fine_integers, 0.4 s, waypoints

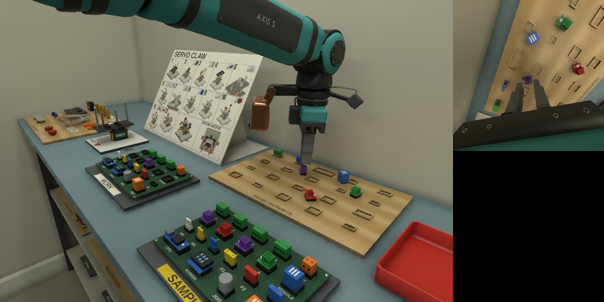R 812 -220 57, 0 1 -100, -90 -44 0, 22. Camera 216 -405 313, 77 52 -38, 56 -83 0
81170,-21985,5673,-26608,16609,63,2172

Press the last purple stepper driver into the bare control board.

81219,-21919,4633,-26642,16630,-7,2172
